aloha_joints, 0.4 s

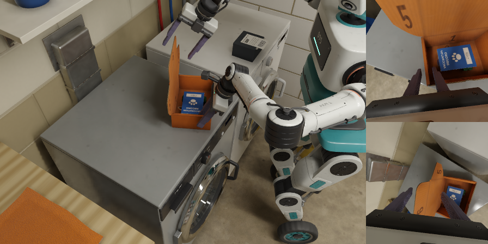R joints 116 15 -102 79 -93 76 -23, 620 -53 250, 52 -2 -86, -86 3 -52, 96. L joints 96 34 -105 110 -115 71 -100, 522 121 55, 42 -1 -91, -3 -100 0, 36. Torso joints 362. Base. Camera 513 921 962, 6 -65 -75, -100 -8 -1
[1.669, 0.600, -1.839, 1.913, -2.005, 1.241, -1.742, 0.28, 2.018, 0.263, -1.788, 1.381, -1.626, 1.332, -0.409, 0.75, 0.362, 0.000, 0.000, 0.000]

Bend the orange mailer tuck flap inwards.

[1.668, 0.600, -1.840, 1.911, -2.005, 1.240, -1.744, 0.00, 2.039, 0.305, -1.821, 1.538, -1.735, 1.285, -0.267, 0.44, 0.362, 0.000, 0.000, 0.000]
